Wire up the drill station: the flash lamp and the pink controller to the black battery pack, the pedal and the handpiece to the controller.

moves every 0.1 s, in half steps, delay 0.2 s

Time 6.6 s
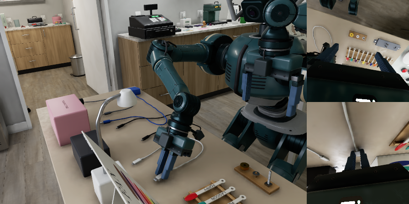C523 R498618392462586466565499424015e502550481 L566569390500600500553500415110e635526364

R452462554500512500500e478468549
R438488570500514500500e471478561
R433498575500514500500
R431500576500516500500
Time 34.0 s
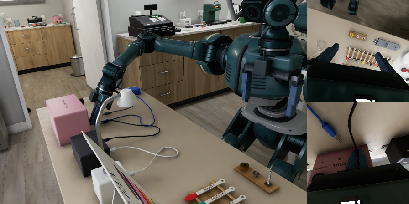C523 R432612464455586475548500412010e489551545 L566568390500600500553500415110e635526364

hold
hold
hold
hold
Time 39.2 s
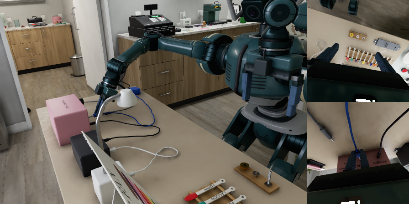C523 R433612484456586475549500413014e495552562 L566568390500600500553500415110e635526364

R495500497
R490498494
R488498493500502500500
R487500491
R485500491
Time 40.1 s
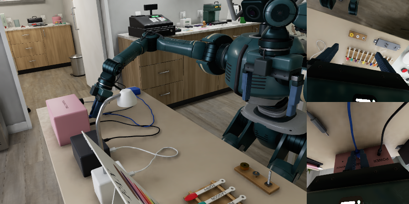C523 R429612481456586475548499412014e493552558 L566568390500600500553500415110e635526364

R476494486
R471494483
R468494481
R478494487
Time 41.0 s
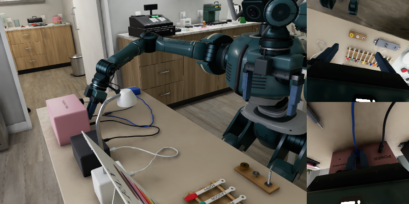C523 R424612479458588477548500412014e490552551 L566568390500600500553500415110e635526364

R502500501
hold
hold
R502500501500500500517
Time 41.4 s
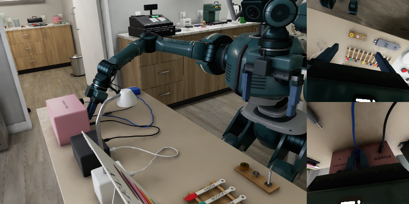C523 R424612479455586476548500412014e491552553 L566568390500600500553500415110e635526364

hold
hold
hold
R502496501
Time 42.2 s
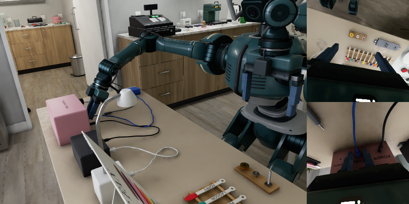C523 R426611480455586476548500412031e492552555 L566568390500600500553500415110e635526364

R546478566499498498500
R542492574
R536506575499498498500
R533512570
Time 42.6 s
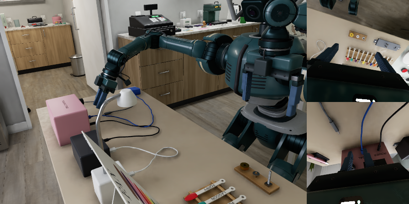C523 R434604489455586475548500412031e498551567 L566568390500600500553500415110e635526364

R525512556502498499500
R516510539
R508506521
hold
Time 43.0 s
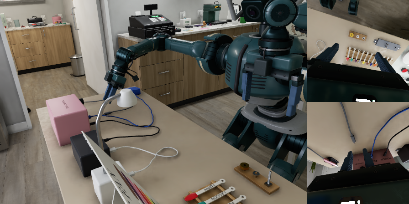C523 R441605504456586474549500413031e507557580 L566568390500600500553500415110e635526364

hold
hold
R493520498
R488538495
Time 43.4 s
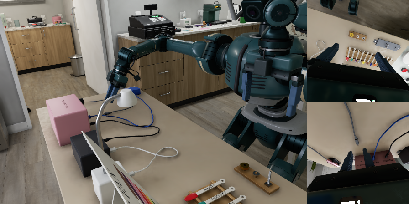C523 R442606506456586475550500413031e509559582 L566568390500600500553500415110e635526364

R488548493499502498500
R490546494
R495542495
R498536499
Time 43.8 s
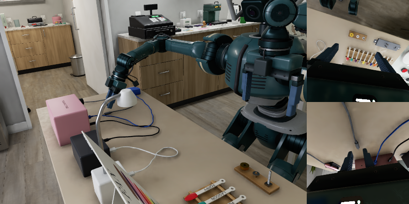C523 R440614505457587475549499413031e507559581 L566568390500600500553500415110e635526364

R500524500
R500516500
R500508500
hold
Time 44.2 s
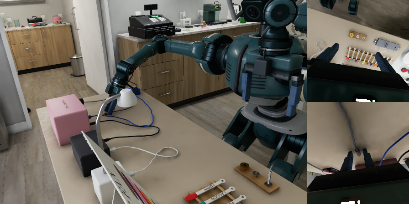C523 R440620505456587475549500413031e506560579 L566568390500600500553500415110e635526364

R500504500500500500500
hold
hold
R500504500500500500470
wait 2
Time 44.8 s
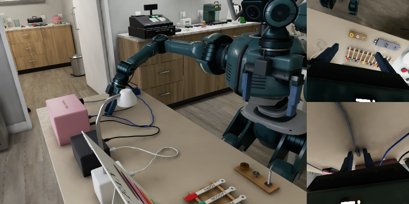C523 R440621505456586475549500413030e506560579 L566568390500600500553500415110e635526364

hold
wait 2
R499502502
R496484501
R491466498e499488498
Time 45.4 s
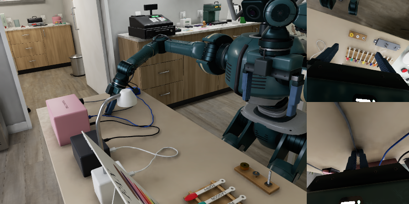C523 R440621505456586475549500413011e506560579 L566568390500600500553500415110e635526364

R472458487e487476483
R453464477
R443480472
R445490473500502500500
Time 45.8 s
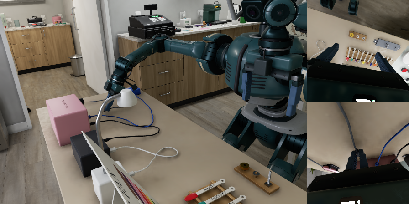C523 R437615504456586475549500413011e505558578 L566568390500600500553500415110e635526364

R455496477
R462496481
R471498485
R483500490
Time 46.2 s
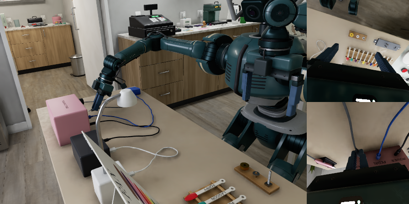C523 R426612498456586475548499412011e498554569 L566568390500600500553500415110e635526364

R490500494
hold
hold
hold
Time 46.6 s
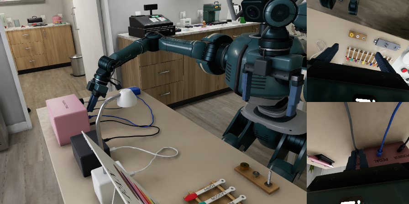C523 R422612496456586475548500412011e496554565 L566568390500600500553500415110e635526364

R496500499
R490500494
R488500493
R488500493
R487500491
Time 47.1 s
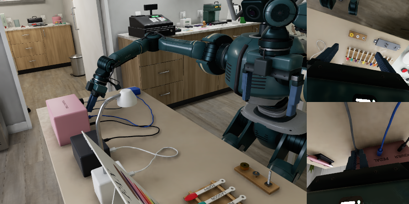C523 R421612495456586475548499412011e495554564 L566568390500600500553500415110e635526364

R485498490
R483498490
R480496487499500502500
R480494487
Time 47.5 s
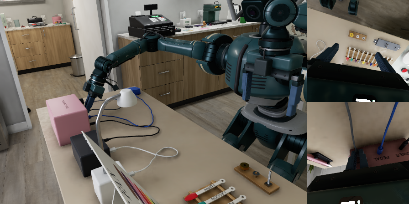C523 R418612494456587475548499412011e494553561 L566568390500600500553500415110e635526364

R478494485
R480494487
hold
hold
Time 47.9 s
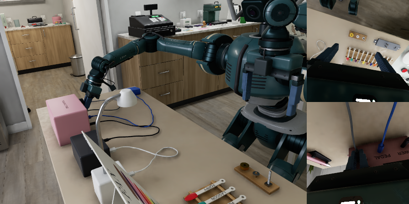C523 R416612493458587476548499412011e493553558 L566568390500600500553500415110e635526364

R490496494
R498498499
R500500500
R502500501
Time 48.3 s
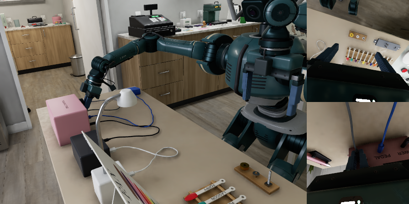C523 R416612493457587476548500412011e493553558 L566568390500600500553500415110e635526364

hold
hold
hold
R502498501500500500525
hold
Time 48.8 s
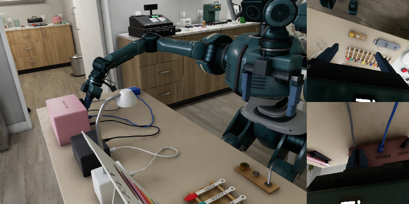C523 R416612493455586475548499412011e493554559 L566568390500600500553500415110e635526364

R502500501
hold
hold
hold
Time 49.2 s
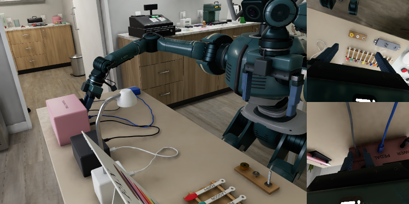C523 R417612493455586475548499412035e494554560 L566568390500600500553500415110e635526364

R507490504
R520470511
R534452520e522484538
R549440529e532484550
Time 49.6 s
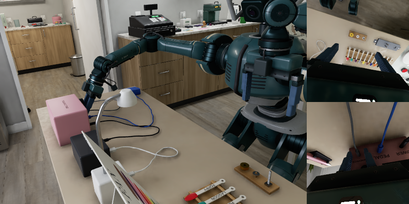C523 R418611494455586475548500412036e494554560 L566568390500600500553500415110e635526364

R559438534
R563438535
R563438535
R561440536
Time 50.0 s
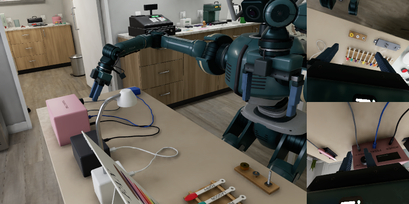C523 R429598500455586475548500412036e500551570 L566568390500600500553500415110e635526364

R551450530
R539464523
R524478514
hold
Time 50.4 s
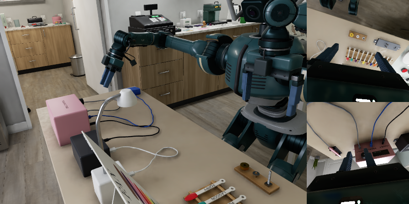C523 R441587507455586475548500412036e507554580 L566568390500600500553500415110e635526364

hold
hold
hold
hold
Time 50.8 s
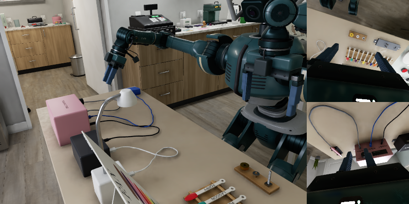C523 R443585508455586475548499412036e509555582 L566568390500600500553500415110e635526364

hold
hold
hold
hold
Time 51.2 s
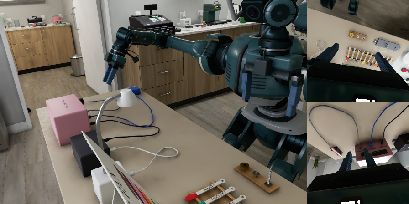C523 R443585508455586475548499412036e509555582 L566568390500600500553500415110e635526364

hold
hold
hold
hold
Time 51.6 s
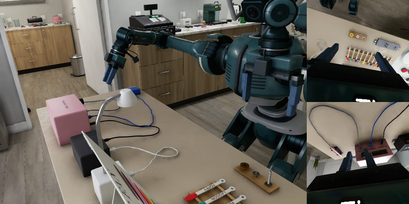C523 R443585508455586475548499412036e509555582 L566568390500600500553500415110e635526364

done
